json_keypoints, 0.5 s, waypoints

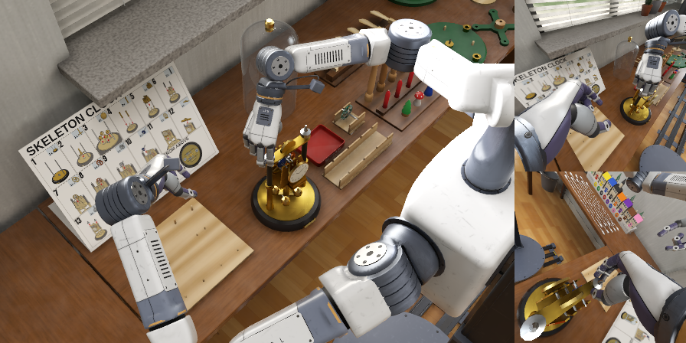R 492 70 260, 0 0 -100, -49 87 0, 21, tips 15 29 125, 24 65 126, 6 64 126, -10 40 66, -21 39 60. L 504 296 363, -25 -52 -82, -91 42 0, 21, tips 16 -22 124, 15 -72 126, 6 -43 74, -10 -40 66, -22 -39 59. Base. Camera -87 645 1322, 43 -40 -81, -70 -71 -2
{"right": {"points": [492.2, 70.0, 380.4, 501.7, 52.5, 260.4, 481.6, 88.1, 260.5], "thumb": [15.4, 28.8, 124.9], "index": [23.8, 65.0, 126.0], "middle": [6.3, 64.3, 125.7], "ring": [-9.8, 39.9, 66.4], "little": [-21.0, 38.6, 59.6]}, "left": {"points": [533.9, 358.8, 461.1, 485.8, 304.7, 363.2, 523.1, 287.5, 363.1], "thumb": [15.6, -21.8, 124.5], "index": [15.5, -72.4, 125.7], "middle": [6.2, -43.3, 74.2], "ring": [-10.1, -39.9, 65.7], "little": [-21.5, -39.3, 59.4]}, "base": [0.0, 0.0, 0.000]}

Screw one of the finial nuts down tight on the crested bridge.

{"right": {"points": [492.1, 69.8, 380.4, 496.1, 59.3, 260.4, 487.3, 81.3, 260.5], "thumb": [16.5, 47.4, 118.2], "index": [21.9, 53.5, 122.7], "middle": [6.3, 57.5, 122.3], "ring": [-9.7, 39.9, 61.2], "little": [-20.1, 39.5, 54.7]}, "left": {"points": [533.2, 358.5, 461.3, 485.2, 304.2, 363.5, 522.5, 286.9, 363.4], "thumb": [15.9, -21.7, 124.5], "index": [15.4, -72.2, 125.7], "middle": [6.1, -43.5, 73.8], "ring": [-10.1, -40.0, 65.8], "little": [-20.8, -39.1, 58.1]}, "base": [0.0, 0.3, 0.000]}
